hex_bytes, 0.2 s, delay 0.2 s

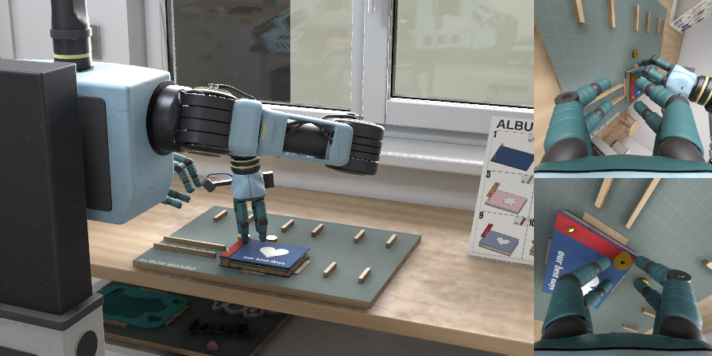R -37 656 1706, 7 100 2, -15 -1 99, 31, tips 18 -24 131, 19 23 131, -19 23 131, -19 -23 131. L -176 597 1789, 73 62 -29, 55 -78 -28, 31, tips 19 23 131, 19 -24 131, -19 -24 131, -19 24 131. Base. Camera 1513, 0 30 95, 100 1 0

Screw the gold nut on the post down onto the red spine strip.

8037FC8018018037F3B8F800800800800800800800800800800800800800800800800800800B85800800800800800800800800800800800800800800800
